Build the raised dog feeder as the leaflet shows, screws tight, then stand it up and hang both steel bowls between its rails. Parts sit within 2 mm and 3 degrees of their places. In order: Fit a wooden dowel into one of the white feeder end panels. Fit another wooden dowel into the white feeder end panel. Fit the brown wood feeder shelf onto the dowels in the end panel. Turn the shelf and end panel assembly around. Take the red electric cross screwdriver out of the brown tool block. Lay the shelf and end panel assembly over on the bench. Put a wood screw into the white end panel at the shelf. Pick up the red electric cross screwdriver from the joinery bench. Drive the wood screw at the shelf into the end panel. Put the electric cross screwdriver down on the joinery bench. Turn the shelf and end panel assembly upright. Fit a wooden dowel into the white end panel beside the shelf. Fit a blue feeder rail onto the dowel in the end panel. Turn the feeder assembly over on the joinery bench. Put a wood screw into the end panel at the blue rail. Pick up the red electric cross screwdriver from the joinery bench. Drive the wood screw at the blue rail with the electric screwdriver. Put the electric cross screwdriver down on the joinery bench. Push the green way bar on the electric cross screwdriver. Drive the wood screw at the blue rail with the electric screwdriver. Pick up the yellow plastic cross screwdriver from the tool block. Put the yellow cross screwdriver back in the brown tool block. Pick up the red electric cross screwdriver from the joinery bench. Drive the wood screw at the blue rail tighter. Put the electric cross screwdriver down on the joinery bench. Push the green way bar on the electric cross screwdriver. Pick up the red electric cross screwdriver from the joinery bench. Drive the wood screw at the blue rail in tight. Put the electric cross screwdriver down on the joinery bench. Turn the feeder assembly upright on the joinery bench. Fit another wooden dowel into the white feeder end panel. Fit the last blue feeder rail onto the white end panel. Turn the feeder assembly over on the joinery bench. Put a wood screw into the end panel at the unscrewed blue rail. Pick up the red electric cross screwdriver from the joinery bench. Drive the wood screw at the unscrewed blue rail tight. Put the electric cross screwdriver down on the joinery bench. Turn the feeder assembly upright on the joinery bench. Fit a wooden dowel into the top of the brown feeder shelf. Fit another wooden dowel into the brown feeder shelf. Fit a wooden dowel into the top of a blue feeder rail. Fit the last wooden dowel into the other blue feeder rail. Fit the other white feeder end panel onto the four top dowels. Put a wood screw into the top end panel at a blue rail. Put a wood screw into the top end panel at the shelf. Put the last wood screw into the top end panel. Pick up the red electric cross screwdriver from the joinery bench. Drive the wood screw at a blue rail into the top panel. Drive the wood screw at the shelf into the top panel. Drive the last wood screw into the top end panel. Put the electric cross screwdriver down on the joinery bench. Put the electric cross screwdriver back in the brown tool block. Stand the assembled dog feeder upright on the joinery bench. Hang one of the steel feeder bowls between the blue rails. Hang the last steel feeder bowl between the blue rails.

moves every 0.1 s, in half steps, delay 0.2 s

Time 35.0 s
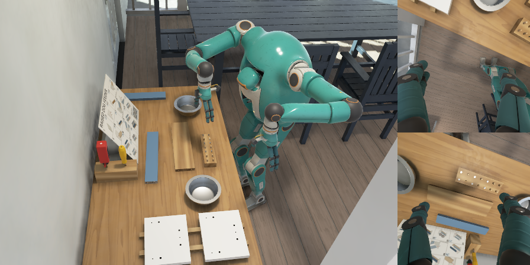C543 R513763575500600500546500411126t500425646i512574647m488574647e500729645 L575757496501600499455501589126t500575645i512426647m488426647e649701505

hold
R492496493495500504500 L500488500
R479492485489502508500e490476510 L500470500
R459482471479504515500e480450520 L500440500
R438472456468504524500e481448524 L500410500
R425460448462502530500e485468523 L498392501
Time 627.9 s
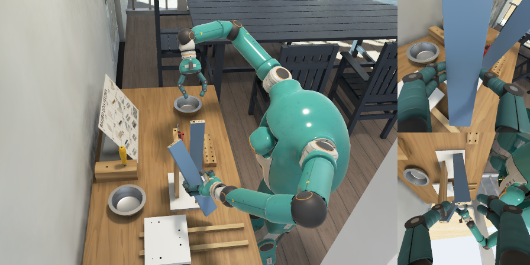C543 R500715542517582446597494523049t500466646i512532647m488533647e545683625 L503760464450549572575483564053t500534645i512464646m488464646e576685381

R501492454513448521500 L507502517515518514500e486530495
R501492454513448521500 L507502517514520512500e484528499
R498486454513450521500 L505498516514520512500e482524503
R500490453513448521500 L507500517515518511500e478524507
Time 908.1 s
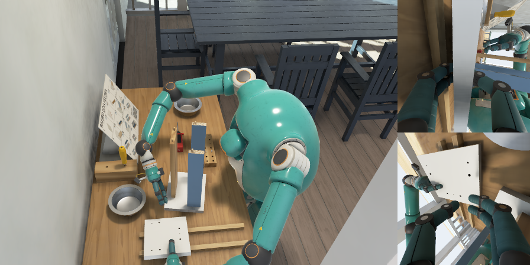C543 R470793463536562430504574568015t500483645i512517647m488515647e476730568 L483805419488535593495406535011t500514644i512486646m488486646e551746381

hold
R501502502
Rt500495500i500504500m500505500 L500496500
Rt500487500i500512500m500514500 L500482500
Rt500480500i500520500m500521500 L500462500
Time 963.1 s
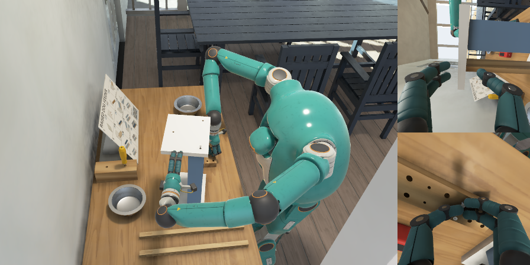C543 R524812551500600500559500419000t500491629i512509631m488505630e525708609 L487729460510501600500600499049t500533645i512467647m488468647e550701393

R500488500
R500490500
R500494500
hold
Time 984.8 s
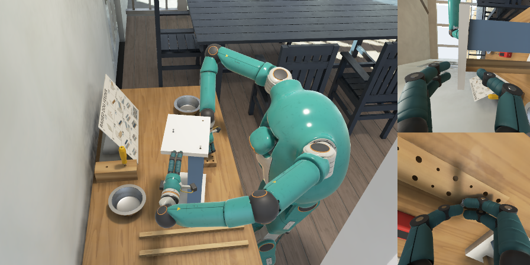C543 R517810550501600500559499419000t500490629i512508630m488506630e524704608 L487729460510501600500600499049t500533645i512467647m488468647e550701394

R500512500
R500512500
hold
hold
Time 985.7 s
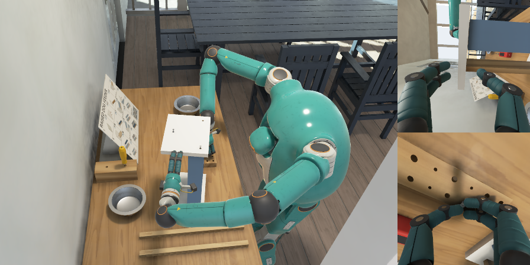C543 R517812550501600500559499419000t500490629i512508631m488506630e524706607 L487729460510501600500600499049t500533645i512467647m488468647e550701394

Rt500496500i500504500m500505500
Rt500496500i500504500
Rt500498500m500504501
Rt500499500m500503501
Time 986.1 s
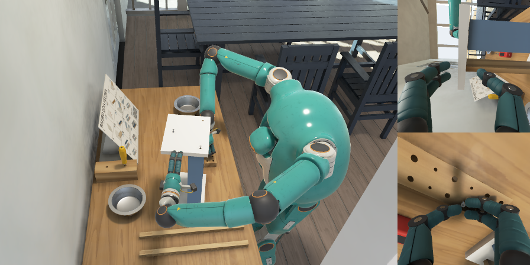C543 R517812550501600500559499419005t500487629i512511631m488509630e524706608 L487729460510501600500600499049t500533645i512467647m488468647e550701394

hold
Rm500502500
hold
hold
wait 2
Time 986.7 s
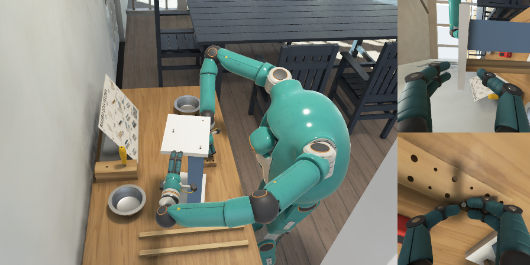C543 R517812550501600500559499419012t500485629i512514631m488514630e524706608 L487729460510501600500600499049t500533645i512467647m488468647e550701394

hold
R500502503
hold
R501504502
hold
R500504500
hold
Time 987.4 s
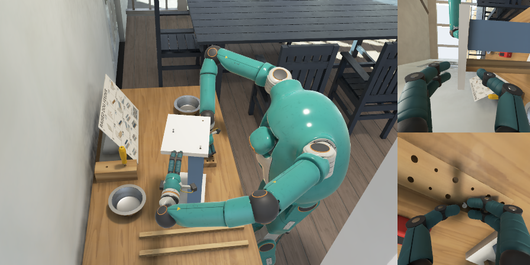C543 R517813550501600500559499419012t500485629i512513631m488514630e524706608 L487729460510501600500600499049t500533645i512467647m488468647e550701394

Ri500501500
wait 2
Rm500500501
R502500499
Rt500500501
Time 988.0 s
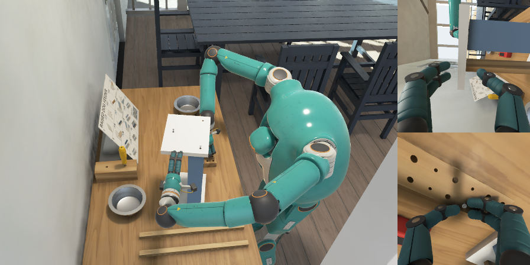C543 R517813550501600500559499419012t500485629i512514630m488514630e524706608 L487729460510501600500600499049t500533645i512467647m488468647e550701394

R500502500
hold
R500504500
hold
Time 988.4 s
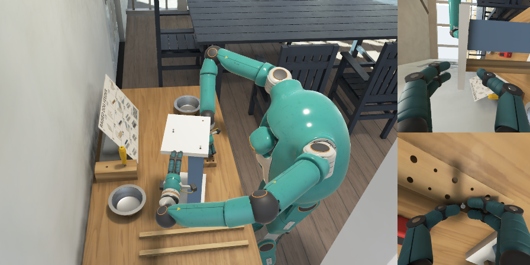C543 R517813550501600500559499419012t500485629i512514630m488514631e524706608 L487729460510501600500600499049t500533645i512467647m488468647e550701394

hold
hold
Rt500503500i500497500m500497500
Rt500505500i500495500m500495500
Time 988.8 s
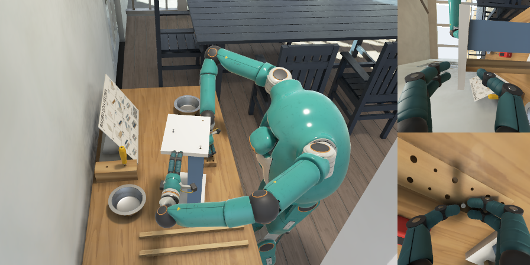C543 R517813550500600500559500419011t500485629i512514630m488514631e524706608 L487729460510501600500600499049t500533645i512467647m488468647e550701394

hold
Rt500504500i500495500m500495500
Rt500503500i500495500m500495500
Rt500498500i500501500
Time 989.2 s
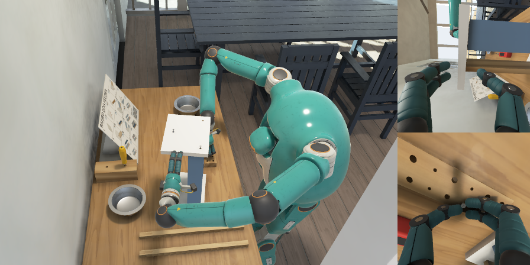C543 R517813550500600500559499419003t500490629i512510630m488509630e524706608 L487729460510501600500600499049t500533645i512467647m488468647e550701394

Rt500500499i500500499m500501500
Rt500502498i500498499m500500499
R500502500m500501500
hold
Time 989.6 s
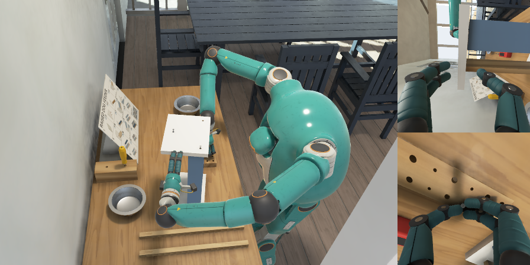C543 R517813550501600500559499419001t500490629i512509630m488506630e524706608 L487729460510501600500600499049t500533645i512467647m488468647e550701394

Rt500502500m500499500
hold
hold
Ri500497499
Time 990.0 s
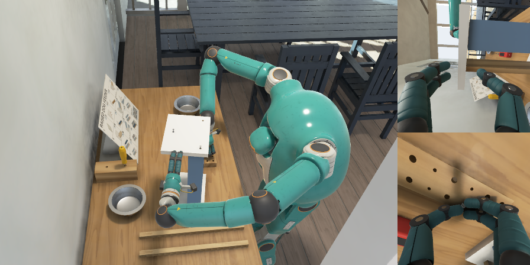C543 R517813550501600500559499419000t500491628i512509630m488506629e524706608 L487729460510501600500600499049t500533645i512467647m488468647e550701394

hold
R500500500
R500498500
R500496500
R500494500t500501500i500498500m500501501
R500492500
R500488500i500498499
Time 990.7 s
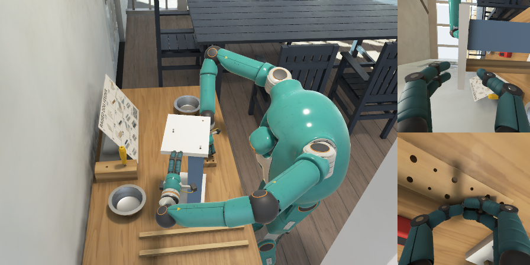C543 R517812550501600500559499419000t500491629i512509630m488505629e524706608 L487729460510501600500600499049t500533645i512467647m488468647e550701394

R500486500i500497499
R500486500
R500488500
R500492500
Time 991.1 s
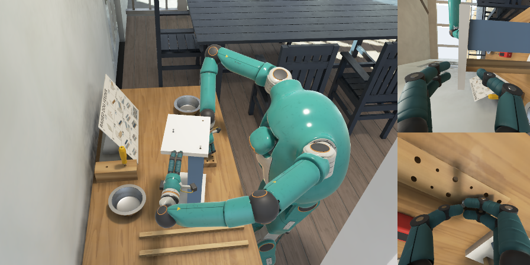C543 R517810550501600500559500419000t500490629i512509631m488506630e524704609 L487729460510501600500600499049t500533645i512467647m488468647e550701394

R500496500
R500498500
hold
hold
